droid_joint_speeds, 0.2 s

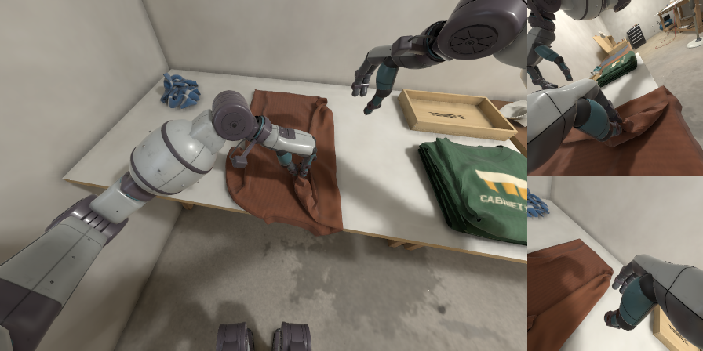R joints 131 71 -91 126 62 -68 56, 689 -275 207, 9 1 -100, 99 8 9, 53, tips 21 21 153, 30 95 155, 6 95 155. L joints 75 30 -49 123 72 -68 -15, 546 -106 71, 2 -27 -96, -7 96 -27, 0, tips 21 -47 154, 30 -63 155, 7 -60 154. Torso joints 354. Base. Head 0 55. Camera 232 0 492, 57 0 -82, 0 -100 0

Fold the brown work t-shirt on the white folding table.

[0.00, 0.00, 0.00, 0.00, 0.00, 0.00, 0.00, 0.55, 0.000, 0.000, 0.000, 0.000, 0.000, 0.000, 0.000, 0.000, 0.000, -0.17, 0.14, 0.17, 0.02, 0.21, 0.24, -0.25, 1.00, 0.000, 0.000, 0.000, 0.000, 0.000, 0.000, 0.000, 0.000, 0.000, 0.000, 0.000, 0.000, 0.00, 0.00, 0.00]
